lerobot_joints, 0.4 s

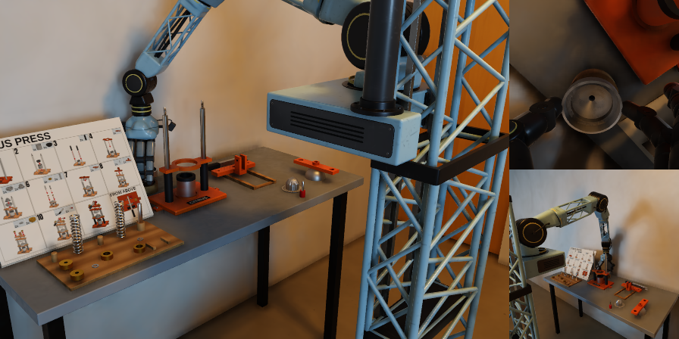R joints 6 67 24 82 -35 38 -106, 809 119 76, -1 2 -100, -74 67 2, 74, tips 0 -53 176, 30 98 175, 0 45 178, -30 98 175. Torso joints 616. Base. Camera -520 963 629, 66 -67 -34, -71 -71 1
{"j1.pos": 6.4, "j2.pos": 67.3, "j3.pos": 23.5, "j4.pos": 81.9, "j5.pos": -34.6, "j6.pos": 38.3, "j7.pos": -106.0, "grip.pos": 49, "thumb_x.pos": 0.0, "thumb_y.pos": -52.6, "thumb_z.pos": 175.9, "index_x.pos": 30.3, "index_y.pos": 97.6, "index_z.pos": 175.2, "middle_x.pos": 0.0, "middle_y.pos": 45.1, "middle_z.pos": 178.1, "ring_x.pos": -30.3, "ring_y.pos": 98.0, "ring_z.pos": 174.8, "t1.pos": 615.9, "forward.pos": 0.0, "left.pos": 0.0, "turn_left.pos": 0.0}

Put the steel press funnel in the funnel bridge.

{"j1.pos": 11.4, "j2.pos": 60.7, "j3.pos": 23.8, "j4.pos": 86.5, "j5.pos": -31.4, "j6.pos": 40.0, "j7.pos": -103.6, "grip.pos": 39, "thumb_x.pos": 0.0, "thumb_y.pos": -44.9, "thumb_z.pos": 175.1, "index_x.pos": 30.3, "index_y.pos": 94.8, "index_z.pos": 176.3, "middle_x.pos": 0.0, "middle_y.pos": 33.5, "middle_z.pos": 176.0, "ring_x.pos": -30.3, "ring_y.pos": 94.4, "ring_z.pos": 176.7, "t1.pos": 615.9, "forward.pos": 0.0, "left.pos": 0.0, "turn_left.pos": 0.0}
